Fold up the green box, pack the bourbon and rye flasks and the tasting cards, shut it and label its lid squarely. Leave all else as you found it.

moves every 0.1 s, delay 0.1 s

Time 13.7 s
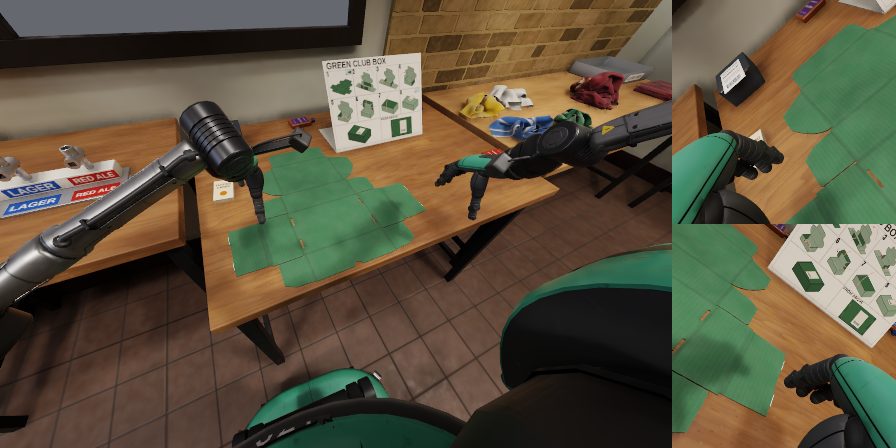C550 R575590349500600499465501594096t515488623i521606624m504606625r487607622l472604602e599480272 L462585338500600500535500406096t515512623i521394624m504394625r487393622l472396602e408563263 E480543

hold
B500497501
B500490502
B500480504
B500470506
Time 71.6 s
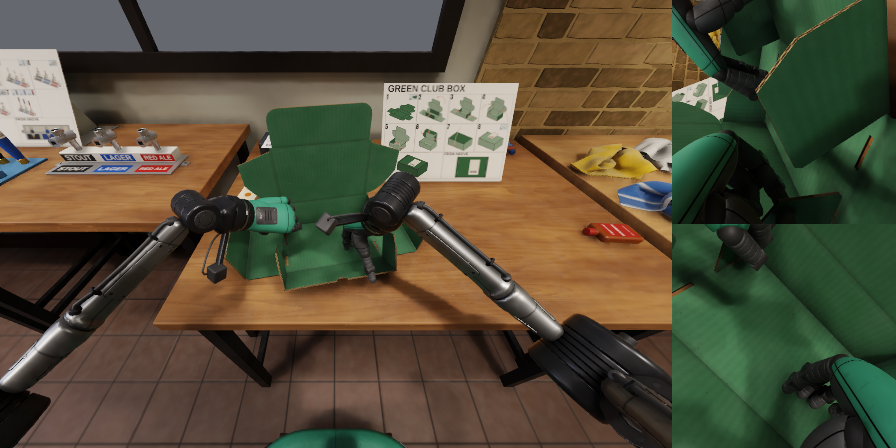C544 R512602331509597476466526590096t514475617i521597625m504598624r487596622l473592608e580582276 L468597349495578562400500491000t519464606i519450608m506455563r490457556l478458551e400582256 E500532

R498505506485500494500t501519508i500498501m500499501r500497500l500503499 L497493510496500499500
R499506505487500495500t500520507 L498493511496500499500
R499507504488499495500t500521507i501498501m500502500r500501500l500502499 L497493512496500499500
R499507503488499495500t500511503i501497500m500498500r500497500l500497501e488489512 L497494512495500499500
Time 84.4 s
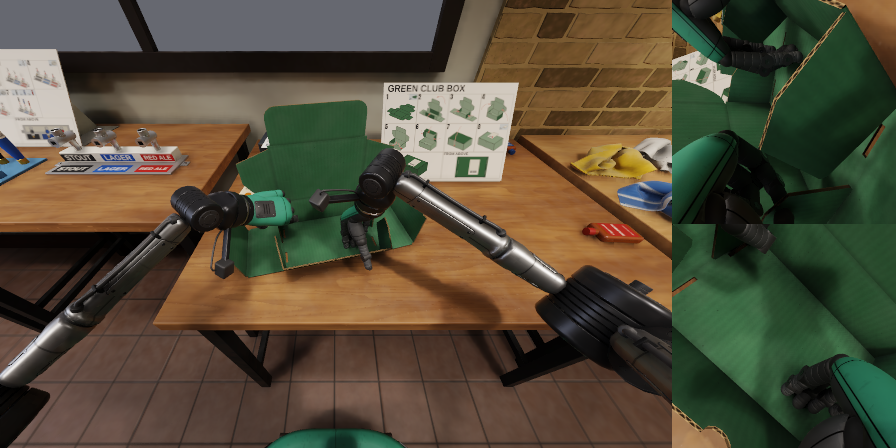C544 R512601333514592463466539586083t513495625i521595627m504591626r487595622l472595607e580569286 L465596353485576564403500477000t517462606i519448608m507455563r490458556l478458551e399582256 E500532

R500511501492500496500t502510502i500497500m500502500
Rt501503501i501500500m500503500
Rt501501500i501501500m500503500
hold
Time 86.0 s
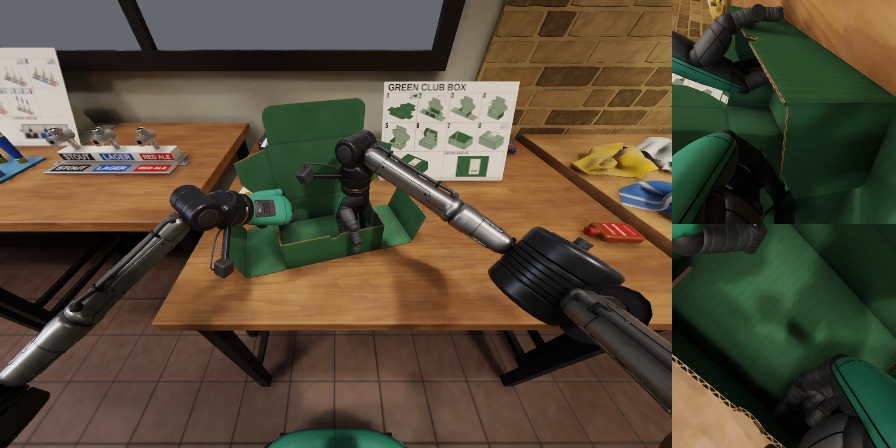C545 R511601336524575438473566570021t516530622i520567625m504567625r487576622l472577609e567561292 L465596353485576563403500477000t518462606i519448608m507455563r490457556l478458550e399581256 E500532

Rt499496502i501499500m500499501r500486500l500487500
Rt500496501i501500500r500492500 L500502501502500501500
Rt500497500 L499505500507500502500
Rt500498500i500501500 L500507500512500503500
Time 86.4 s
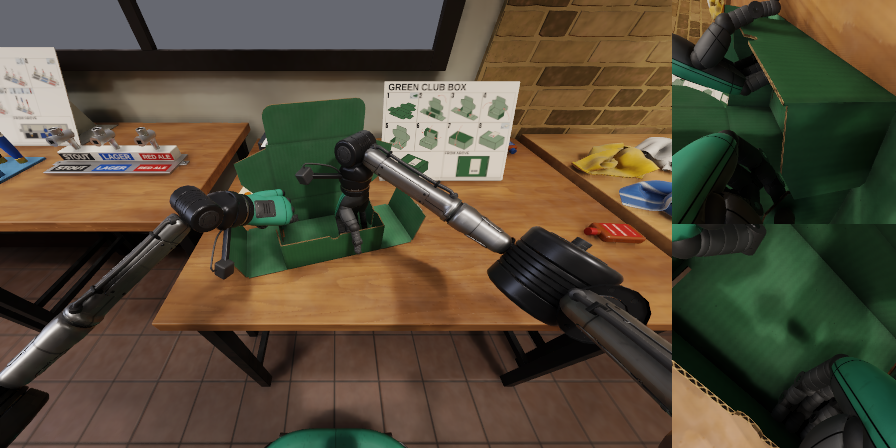C545 R511601336524574438473567569030t515522624i521567625m504566625r487562622l472564609e567561292 L465596352485573567403500477000t518462606i519448608m507455563r490457556l478458550e399582254 E500532

L499506499514500504500
L500506500514500504500
L500505500514500504500
L500504500514500504500
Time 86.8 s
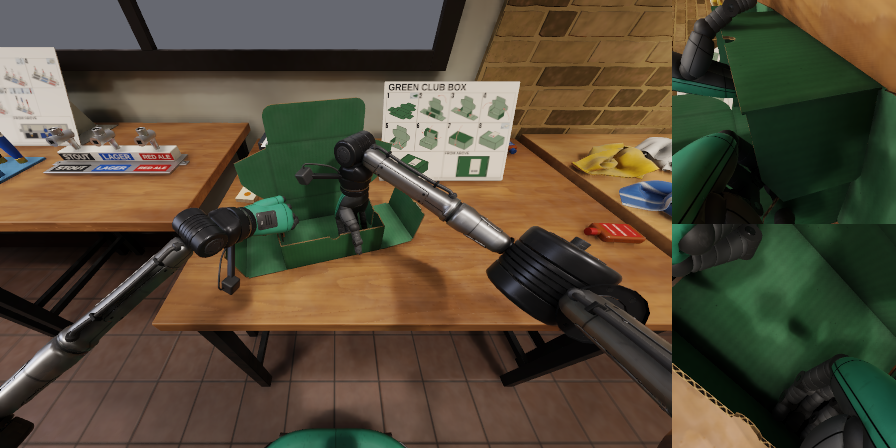C545 R511601336524574437473567569032t515520624i521568625m504567625r487562622l472564609e567561292 L465596353481559579403500477000t518462606i519448608m507455563r490457556l478458550e398584249 E500532

Rt500500501 L500503500514500504500
Ri500501500 L500503500511500504500
Rt500501500 L500502500506500502500
L500502500
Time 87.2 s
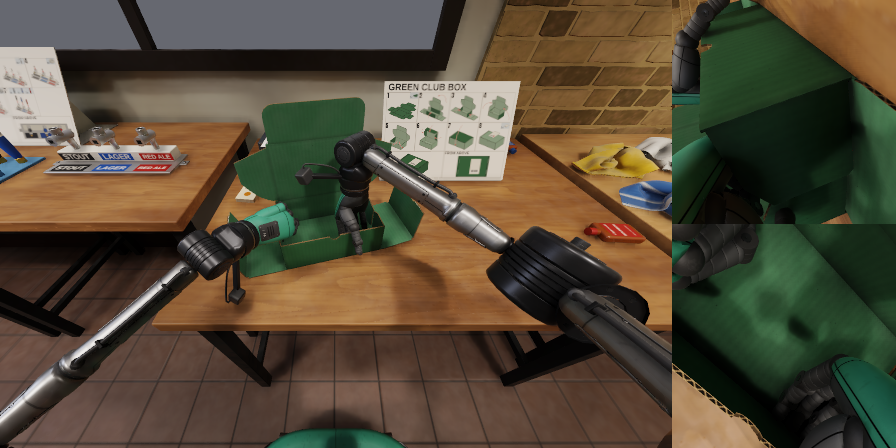C545 R511601336524574437473567569034t515518625i521569625m504567626r487562622l472564609e567561292 L465595353479543588403499477000t518462606i519448608m507455563r490457556l478458550e399587243 E500532

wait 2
L500503500
L500506500
L500508500
L499510500
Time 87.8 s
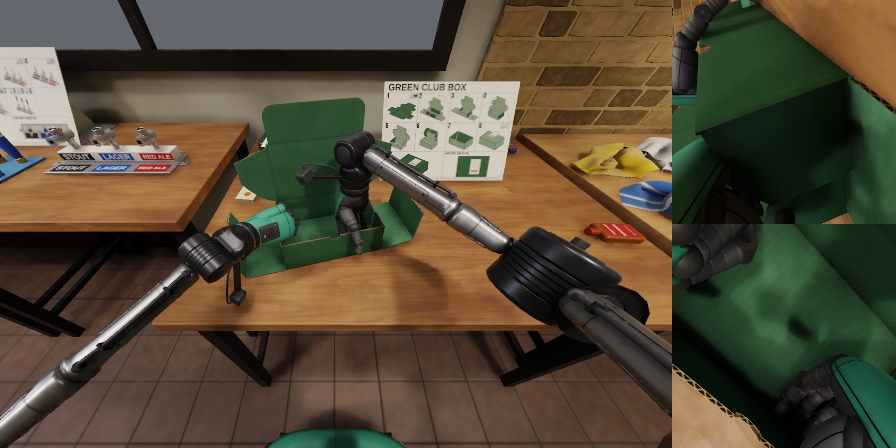C545 R511601336524574437473567569034t515519624i521569625m504567626r487562622l472564609e566561293 L465595353479542588403499477000t518462606i519448608m507455563r490457556l478458550e399588243 E500532

L499511500
L499512500
Lt502483489i504517487
hold
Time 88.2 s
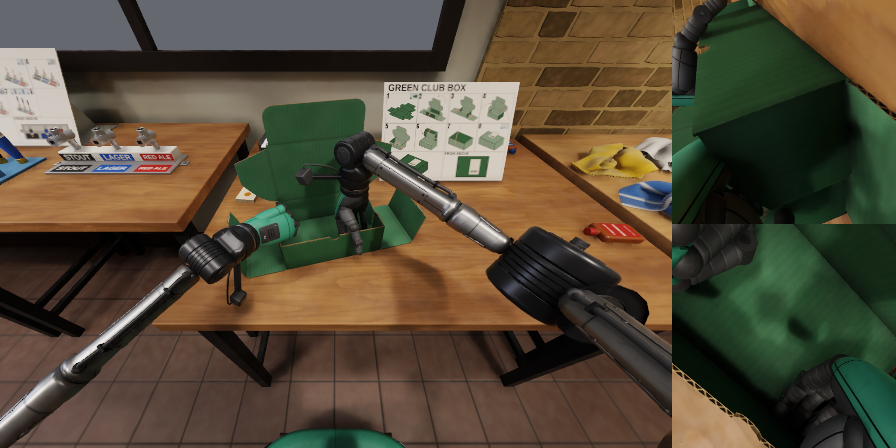C545 R511601336524574437473567569034t515519624i521569625m504567626r487562622l472564609e566561293 L465596353479542588403499477000t517462606i519448608m507455563r490457556l478458550e399588243 E500532

hold
hold
L499511501501499501500
L499512501503499502500
L499512501504500502500
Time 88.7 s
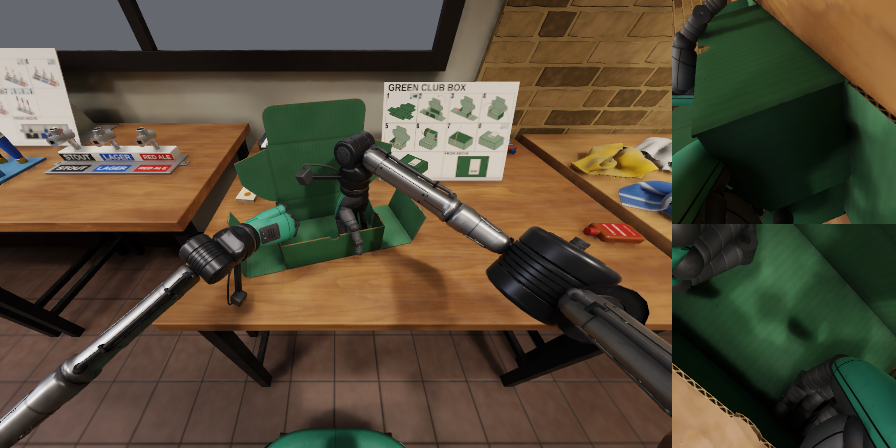C545 R511601336524574437473567569034t515519624i521569625m504567626r487562622l472564609e566561293 L465596353478541589403500476000t517462606i519448608m507455563r490457556l478458550e400588242 E500532

L499512501504500502500
L499512500505500503500
L499511500506500503500
hold
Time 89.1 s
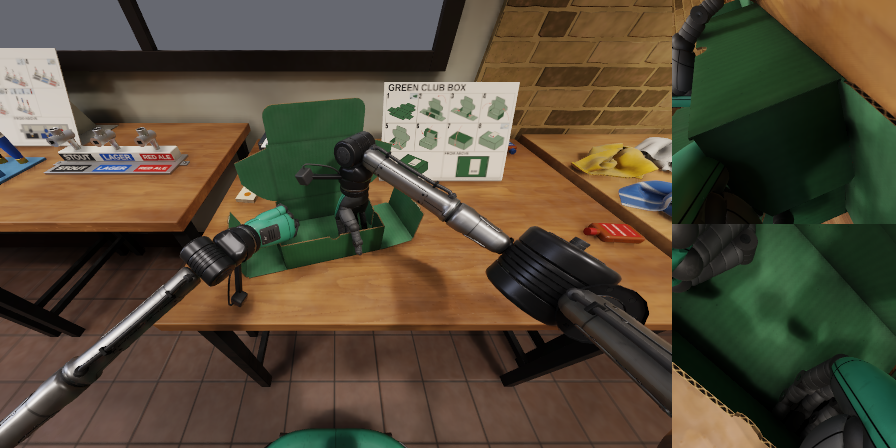C545 R511601336524574437473567569034t515519624i521569625m504567626r487562622l472564609e566561293 L465596353478539589403499477000t517462606i519448608m507455563r490457556l478458550e399588242 E500532

hold
R501501493499503500500e508500499 L501512497505502502500
R501501486499506500500e515499498 L503512494505505502500
R501501483499507500500e518497497 L504511493505506502500
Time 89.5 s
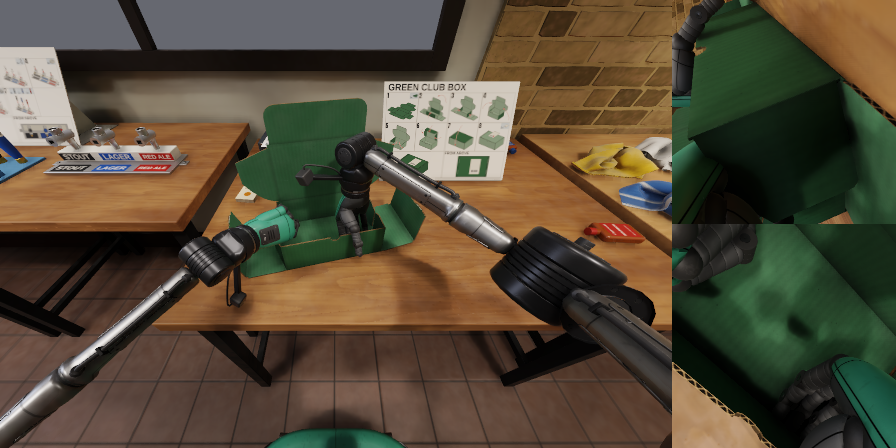C545 R511601333522574436476567570034t515519624i521569625m504567626r487562622l472564609e570561292 L465596352482540590402499480000t517462606i519448608m507455563r490457556l478458550e397586242 E500532

R501501484499506500500e517496497 L504511493505506502500
R501501484499506500500e517495498 L504511493506507502500
R501501484499507500500e516495498 L503511493506507502500
R501501484499507500500e514498496 L504511493505506502500
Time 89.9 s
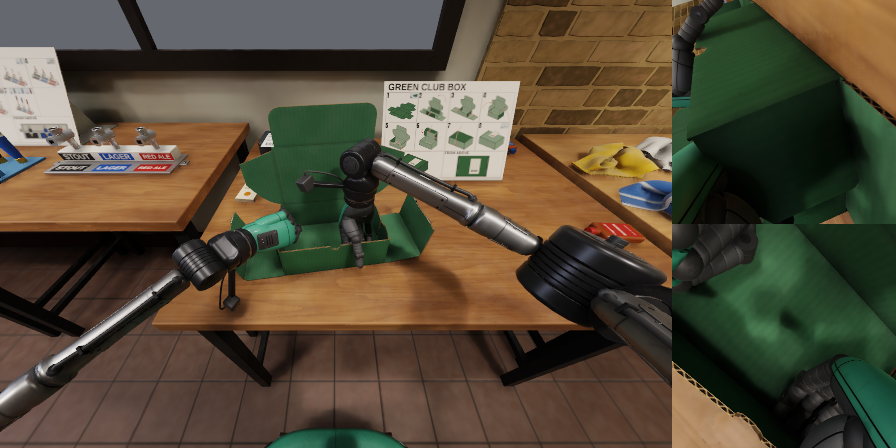C545 R511601325515574434483567572034t515519624i521569625m504567626r487562622l472564609e577559291 L468595349490539592401499490000t517462606i519448608m507455563r490457556l478458550e392581242 E500532

R501501484499507500500 L504511494505506501500
R501501484499506500500 L505511494506507501500
R501501485499506500500e510500496 L504511494505506501500
R500500491 L502511496
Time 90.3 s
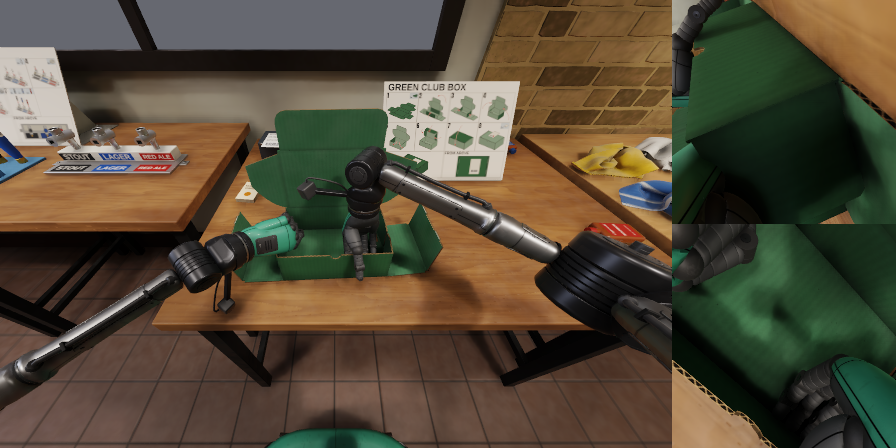C545 R511601318509574433489567573034t515519624i521569625m504568626r487562622l472564609e582560289 L470596346499539592400499499000t517462606i519448608m507455563r490457556l478458550e389576243 E500532

L500511498505502500500
hold
R500501501
Rt500501500m500499499
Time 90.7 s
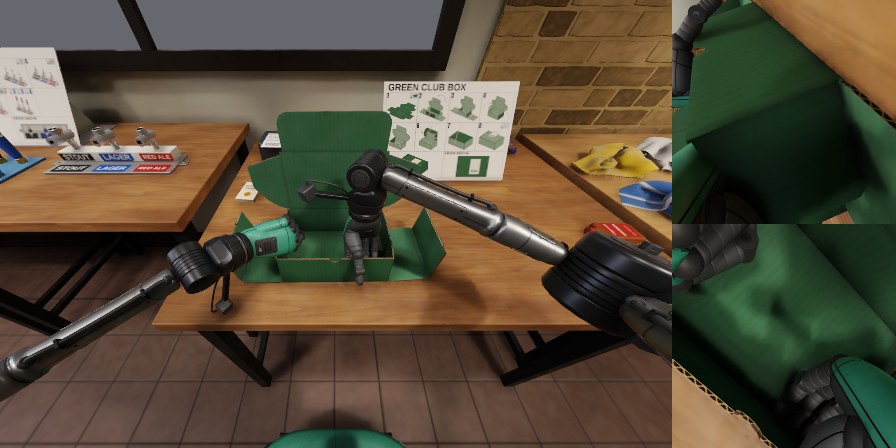C545 R511601317508574433490568573034t515519624i521569625m504568626r487562622l472564609e582559289 L471596346500539592400499501000t517462606i519448608m507455563r490457556l478458550e388575243 E500532

R500499501t500501500m500499500
R500498502t500499500i500501500m500501500r500501500l500501500
R500497502t500498500i500502500m500502500r500502500l500502500
R499496502t500497500i500503500m500503500r500503500l500503500
Rt500497500i500503500m500503500r500503500l500503500
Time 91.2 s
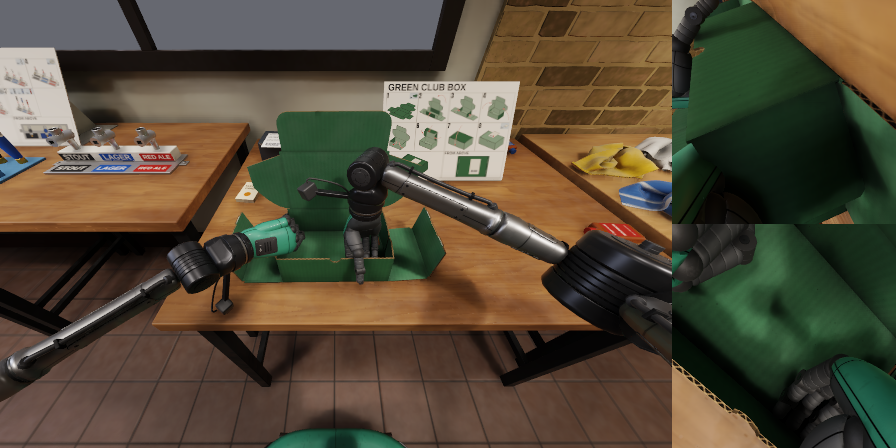C545 R511600318508573433490568573038t515517624i521571625m504570626r487564622l472566609e582559289 L471596346500539592400499501000t517462606i519448608m507455563r490457556l478458550e388575243 E500532

Rt500497500i500505500m500508500r500509500l500509500
Rt499500500m500506499r500511500l500512500
Rt500501500r500509500
hold
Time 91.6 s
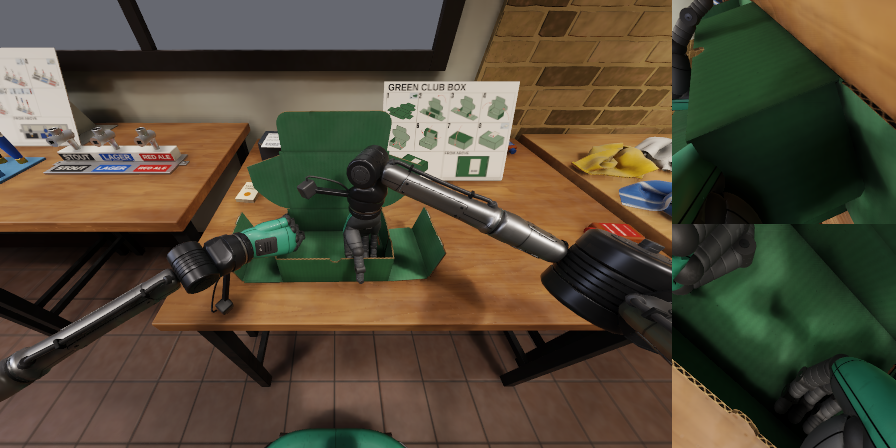C545 R511600318508573433490568573045t515516624i521576625m504576625r487575622l472578609e582559289 L471596346500539592400499501000t517462606i519448608m507455563r490457556l478458550e388575243 E500532

Rt500501500
R500500501
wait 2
R499487501510499501500
R498474501519497503500
R501469501522493504500
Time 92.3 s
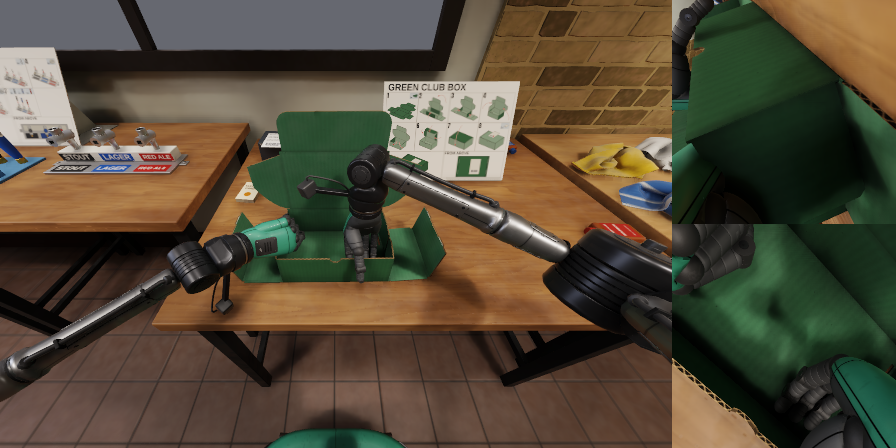C545 R511596318508580440488560579044t515517624i521576625m504577625r487577622l472579609e585557288 L471596345500539592400499501000t517462606i519448608m507455563r490457556l478458550e388575243 E500532

R505472501522490505500
R507474502522487506500
R510477502520486507500
R514481504517484509500
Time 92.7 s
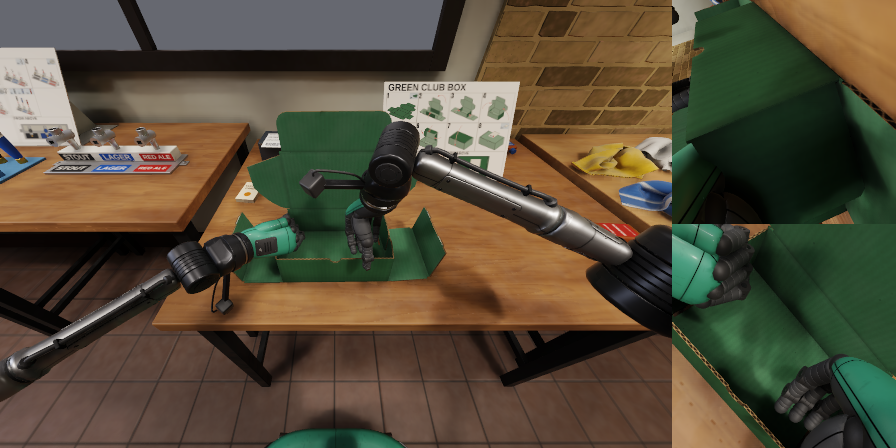C545 R513585320508595471471530591044t515517624i521576625m504577625r487577622l472579609e596553283 L471596346500539592400499501000t517462606i519448608m507455563r490457556l478458550e388575243 E500532

R517486505514482510500
R521490507512480510500e537495466
R523494509510478511500e536494463
R524495510509478511500
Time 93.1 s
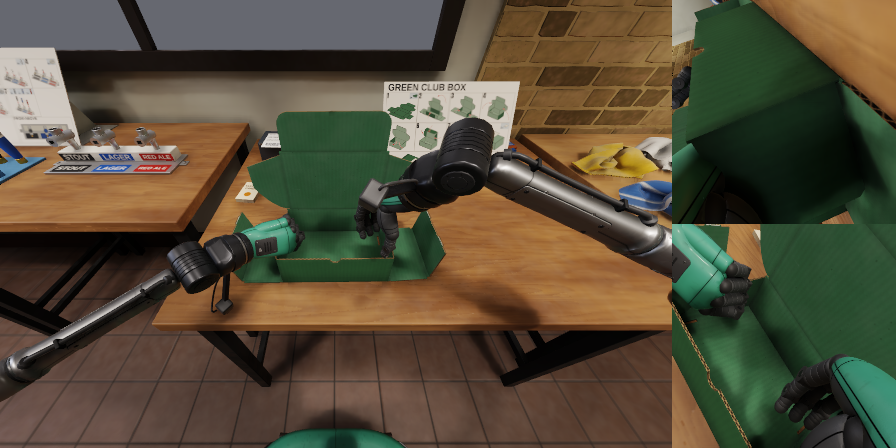C545 R521579323499600493444505582044t515517624i521576625m504577625r487577622l472579609e612551270 L471596346500539592400499501000t517462606i519448608m507455563r490457556l478458550e388575243 E500532

R525496510508478511500
R525495510508478511500
R525496510509478512500
R525496511509478511500
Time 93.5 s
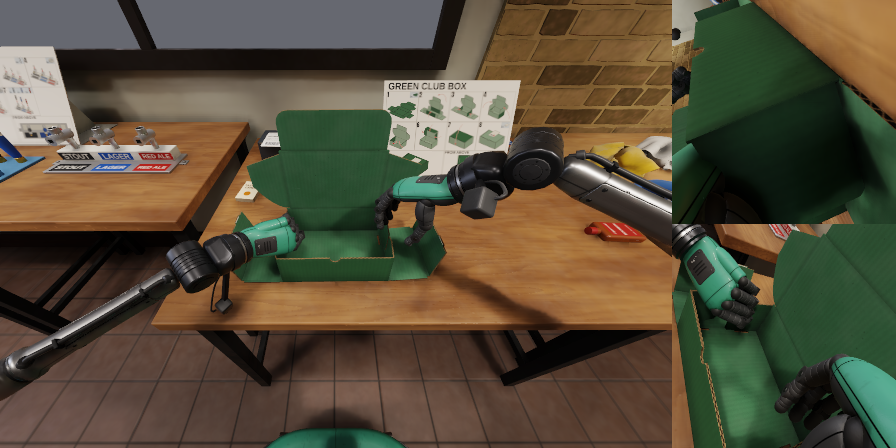C545 R531576327483598503421485559044t515517624i521576625m504577625r487577622l472579609e621549256 L471595345500539592400499501000t517462606i519448608m507455563r490457556l478458550e388575243 E500532

R526497511509478511500
R528498511509479513500
R532501511509481515500
R539508511509485518500
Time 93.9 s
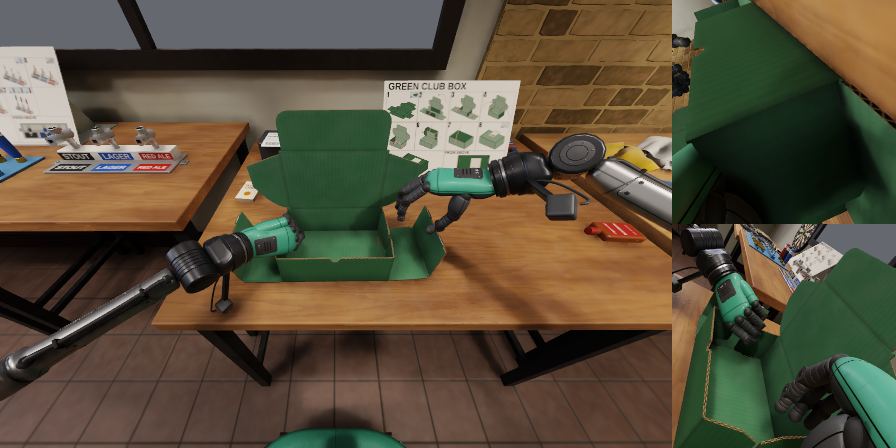C545 R543575332464593508412463529044t515517624i521576625m504577625r487577622l472579609e622552252 L471595345500539592400499501000t517462606i519448608m507455563r490457556l478458550e388575243 E500532

R545516510508491522500
R546525509507496524500
R540534507506499525500
R524546504504501523500e477547499
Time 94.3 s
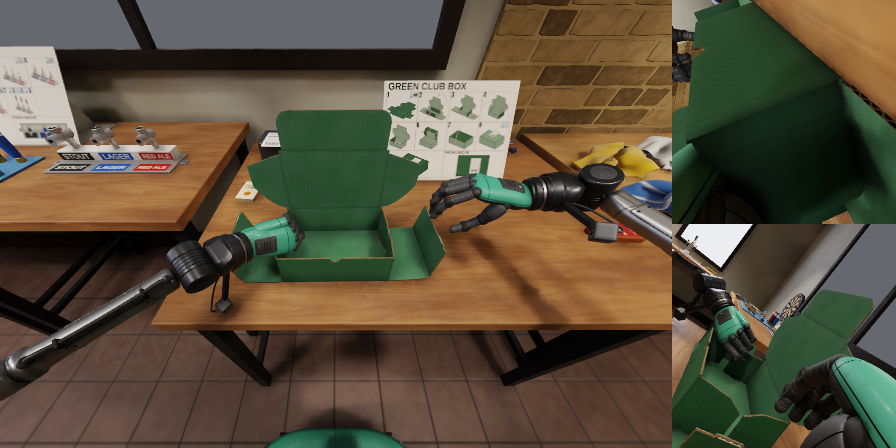C545 R561582336435575513426434514044t515517624i521576625m504577625r487577622l472579609e620561248 L471595345500539592400499501000t517462606i519448608m507455563r490457556l478458550e388575243 E500532

R509552501503502519500e469554500
R500537499502501511500e477536500
R497515499e491513501
L498511500
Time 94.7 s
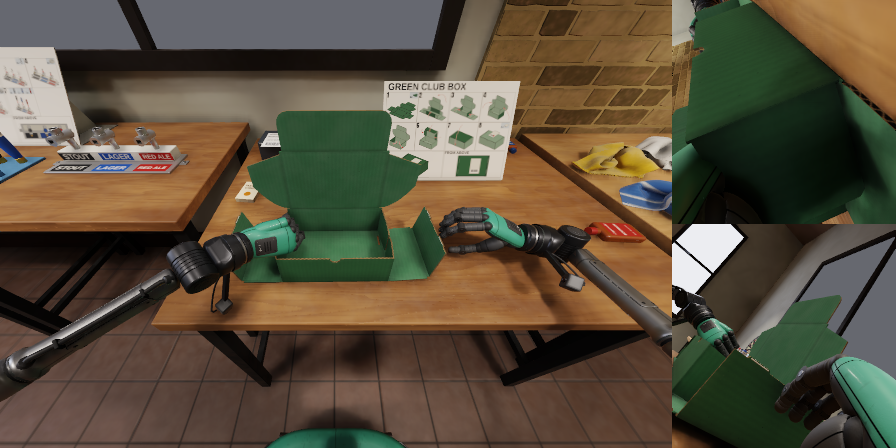C545 R565597336420557517444418512044t515517624i521576625m504577625r487577622l472579609e611576248 L471595345500539592400499501000t517462606i519448608m507455563r490457556l478458550e388575243 E500532

hold
hold
R499500501499500500500
R492500501
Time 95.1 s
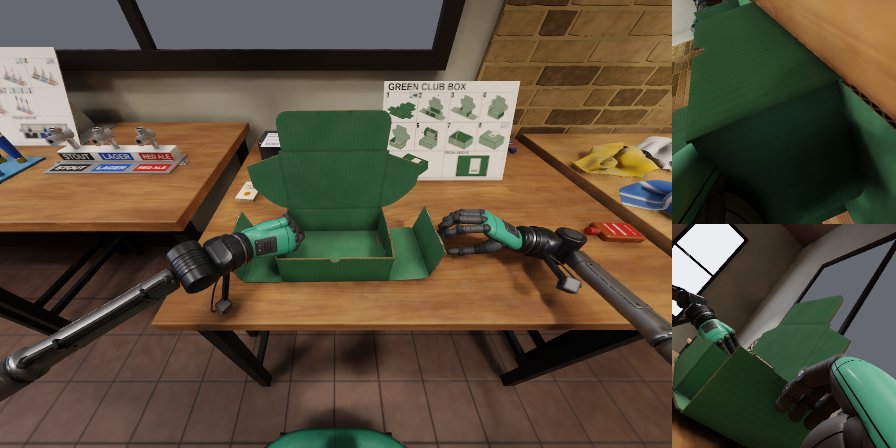C545 R565597336420557517444418512044t515517624i521576625m504577625r487577622l472579609e611576248 L471595345500539592400499501000t517462606i519448608m507455563r490457556l478458550e388575243 E500532

R480501500e491512497
R471501499500500501500e485520495
R468500499e486518495
R468498500500500501500e491511496
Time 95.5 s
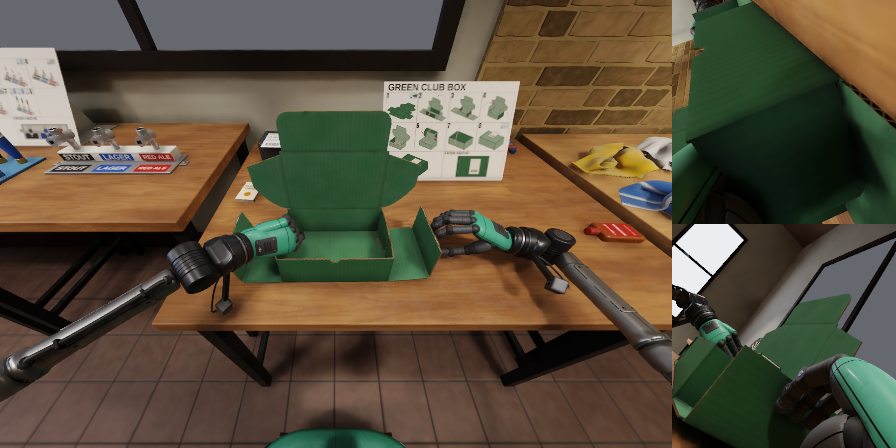C545 R556598336419557517445418512044t515517624i521576625m504577625r487577622l472579609e607582247 L471596346500539592400499501000t517462606i519448608m507455563r490457556l478458550e388575243 E500532

R470494500501500501500e495506498
R472489500501500502500
R472484500500500503500
R472483501499500499500t502505500i500499500r500496500l500495500
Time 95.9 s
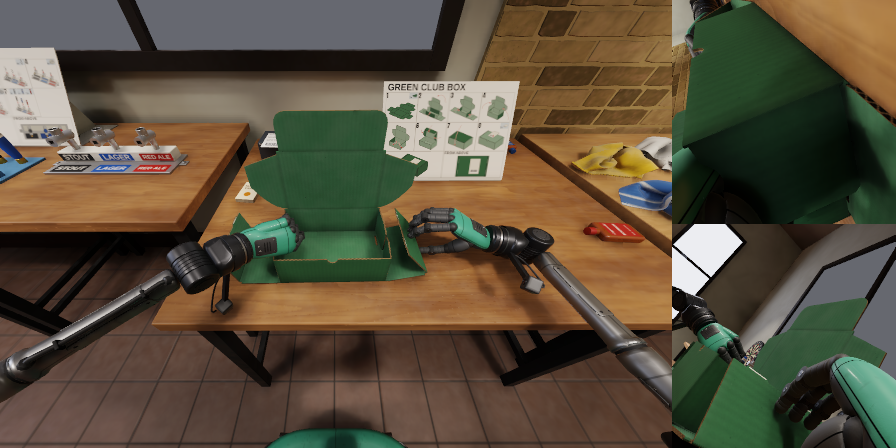C545 R544594335418555517446416511047t514515624i521576625m504577625r487577622l472579609e605584247 L470595346500538593400499501000t517462606i519448608m507455563r490457556l478458550e388575243 E500532

R473484501498499493500t502510499i500496500m500498500r500495500
R474488501497497488500t501511499i500495500
R476491501497496484500t501511499i500494500m500497500r500497500l500497500
R479494501497495483500t501505500i500497500m500497500r500497500l501496500
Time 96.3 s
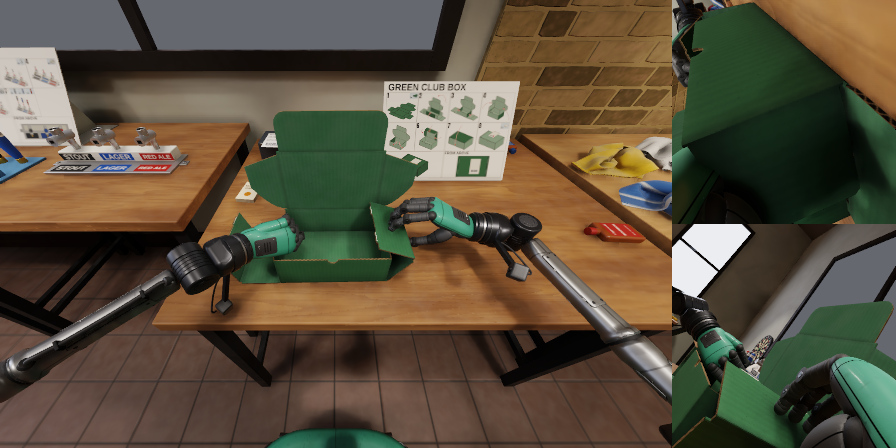C545 R533588335425565513436424512037t514522624i521572625m504575625r487572622l472574609e607580251 L471596345500538592400499500000t517462606i519448608m507455563r490457556l478458550e388575243 E500532

R482497500496495483500i500498500m500497500r500496500l501496500e505480521
R485500500496494483500i500498500m500497500r500496500l500496500
R489502500496494482500t501502500r500497500
R490505500495494482500t501501500i500499500r500498500l500498500
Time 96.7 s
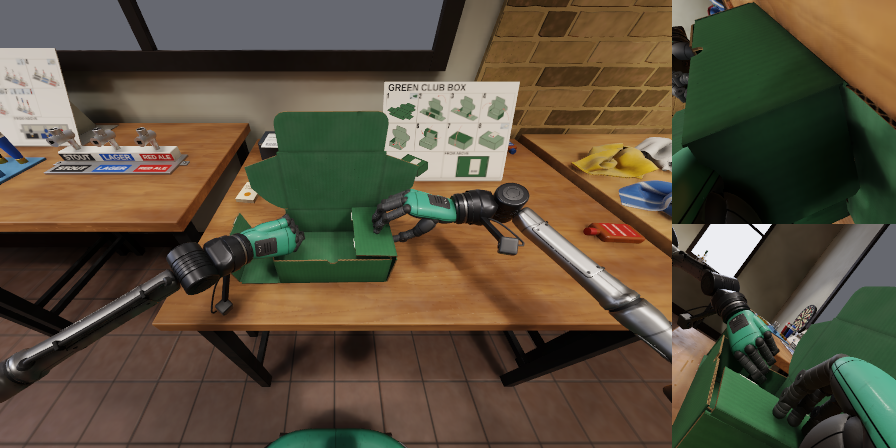C545 R527588335444583504418444509032t514523624i521569625m504571625r487567622l472569609e607572261 L471596346500538592400499500000t517462606i519448608m507455563r490457556l478458550e388575243 E500532

R492507499495494483500t501501500m500499500r500499500l500498500
R493509499495494483500
R493511499496494483500t501501500
R494510500497496487500
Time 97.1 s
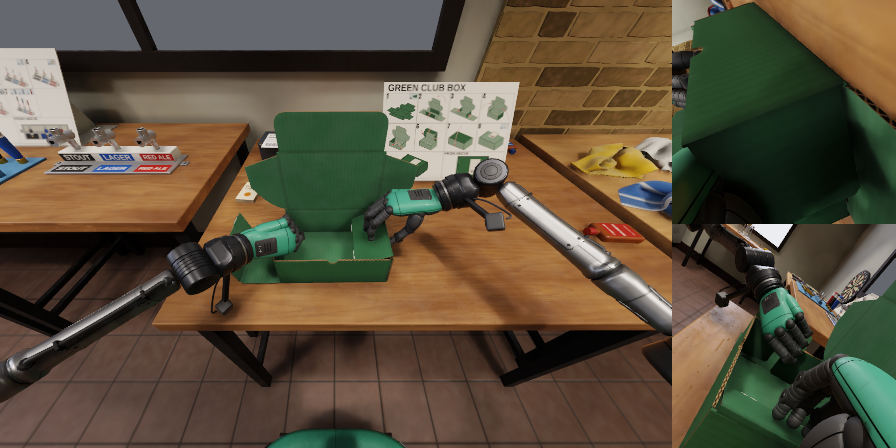C545 R524591333467594494406467505032t514522624i521569625m504570625r487567622l472567609e604568270 L471596346500538592400499501000t517462606i519448608m507455563r490457556l478458550e388575243 E500532

R496506501498498493500
hold
hold
R500505501t500506499i500499500m500499500
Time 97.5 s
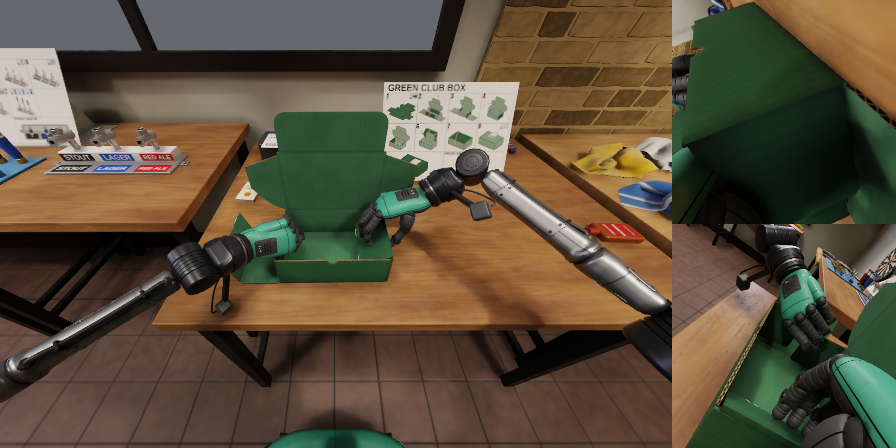C545 R524593333477597491403477502033t515521625i521569625m504570625r487567622l472567609e602567272 L471596346500538592400499501000t517462606i519448608m507455563r490457556l478458550e388575243 E500532

R500508500499500500500t501514498i500495499m500497500r500498500
R501510500498500499500t501515497i500494499m500497499
R500510501498499499500t501515497i500494499m500497499l500499500
R499510501498499499500t502514497i500495499m500497500r500497499l500498500
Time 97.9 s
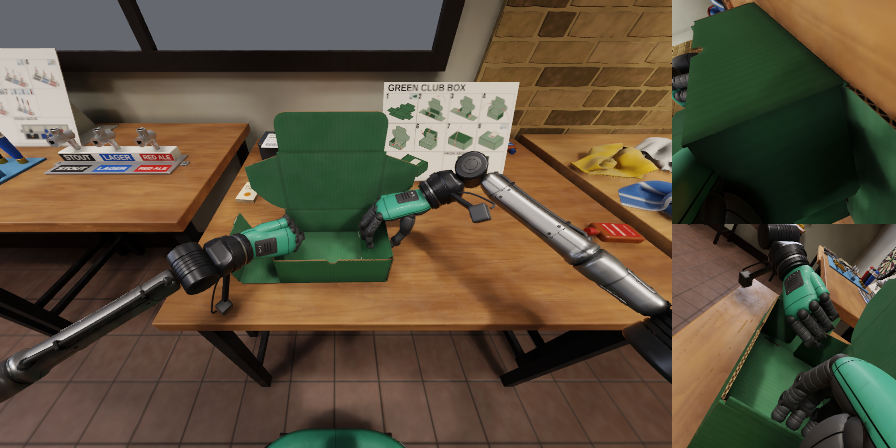C545 R525595333478597490402478503024t515526624i521564625m504567624r487566622l472567609e602567272 L470596346500538592400499501000t517462606i519448608m507455563r490457556l478458550e388575243 E500532

R498510500498500499500t501513497i500495499m500497500r500497499
R498512500498500499500t501514497
R499513500498499498500t501514496i500495498
R500513500t501515496i499494498m500498499
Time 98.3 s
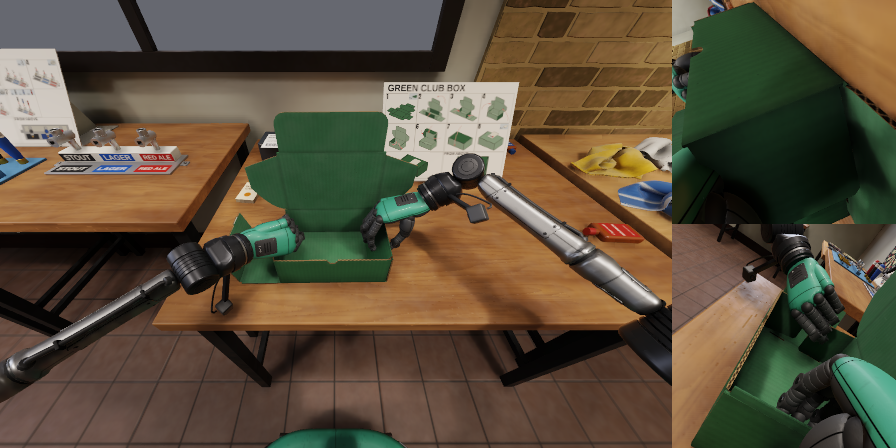C544 R525597333480597488402480502020t515529623i521563624m504565624r487565621l472565609e601568273 L470596346500538592400499501000t517462606i519448608m507455563r490457556l478458550e388575243 E500532

R500512500499500499500t501516496r501497499
R500512500499500499500t501515496i500493499m500497499
R500512501499500499500t502516495i500493498
R500512501499500499500i500492497
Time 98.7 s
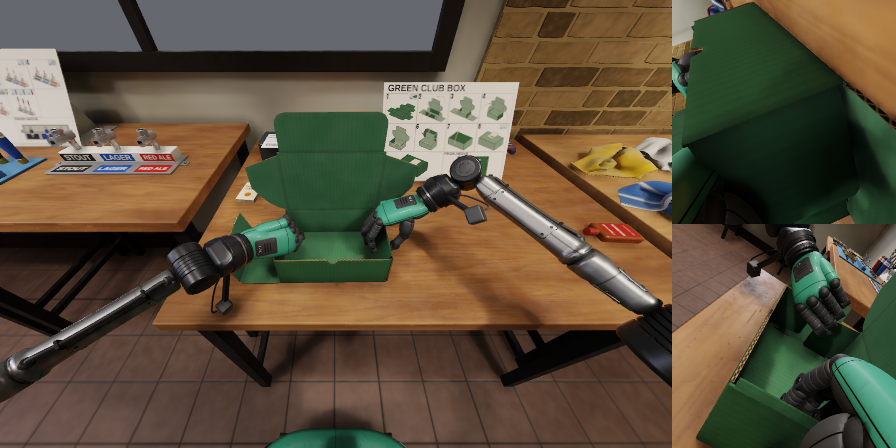C544 R526599333482598488402483502016t515532623i521562624m504564624r488564621l472565609e601568273 L470596346500538592400499500000t517462606i519448608m507455563r490457556l478458550e388575243 E500532

R500512500498500498500t501516495i499491497m501497499
R500512500r500497500
R500512501499499499500t501517495i500489497m500495499l500498500
R500512501499499499500t502518494i500488497m500494499r500496499
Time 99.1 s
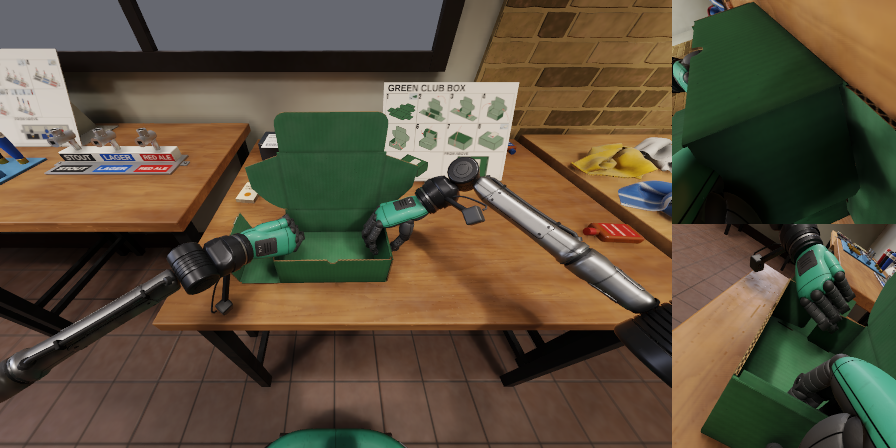C544 R527600333485598487401485502012t515535622i520561623m505563623r488563621l472565609e601568273 L471596346500538592400499500000t517462606i519448608m507455563r490457556l478458550e388575243 E500532

R500511501499500499500t502518494i500488497r500495499l500498500
R500511500499500499500t501518493i499488496m500495498
Rt501519493
Ri499488496r500496499
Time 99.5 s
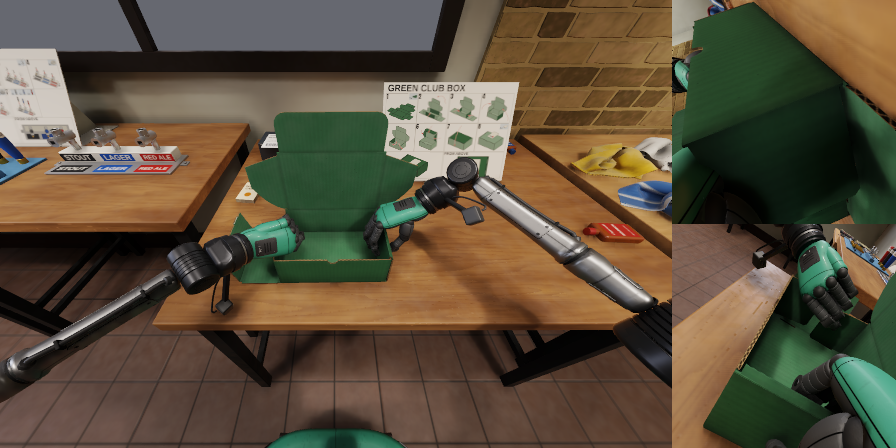C544 R527601333486598487401486501006t516538621i521559623m504560623r488560620l472562609e601568273 L471596346500538592400499500000t517462606i519448608m507455563r490457556l478458550e388575243 E500532

Rt502519492i500488495
Rt503522490i500489496m500497499r500498500
R498512501497500500500t502517493i500493497m500499500r500499500
R498515501495500500500t501512496i499495498
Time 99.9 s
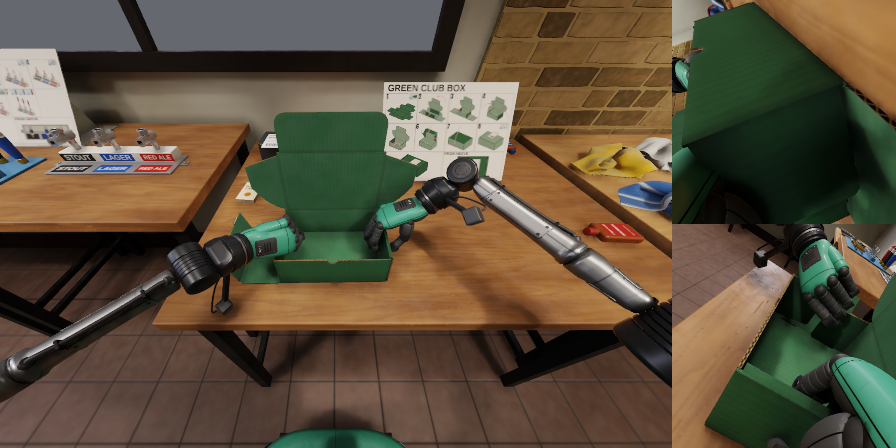C544 R528601333486598486401486502004t516539621i521558623m504559623r488560621l472562609e600568274 L470596346500538592400499500000t517462606i519448608m507455563r490457556l478458550e388575243 E500532

R497518501493500500500t501508498i499496499m500501501
R496517501493500500500t501506499i499497500r500499500l501499500
R497516501493500500500t501506499i500499500m500502501r500500501
R498519501492501501500t500506498
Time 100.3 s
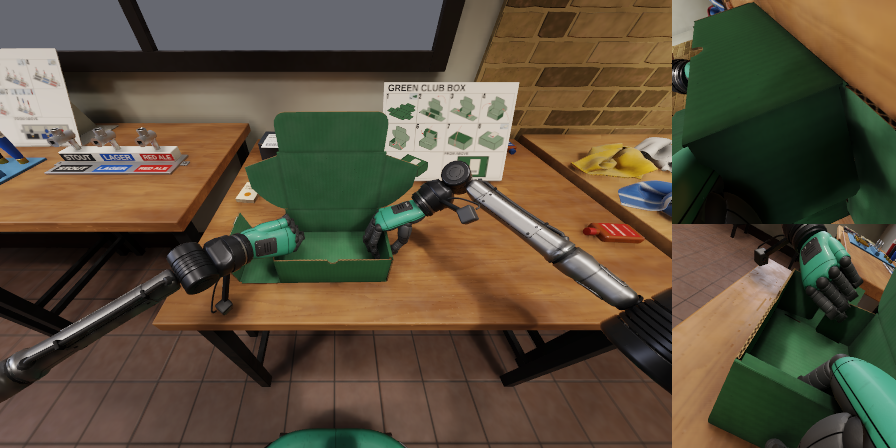C544 R527604334487597480401487502008t516536622i520558624m504560624r488560621l473562609e598568275 L470596346500538592400499500000t517462606i519448608m507455563r490457556l478458550e388575244 E500532

R498520501492501500500t500506498r500499500
Rt500506498
hold
Rt500506498i500501500
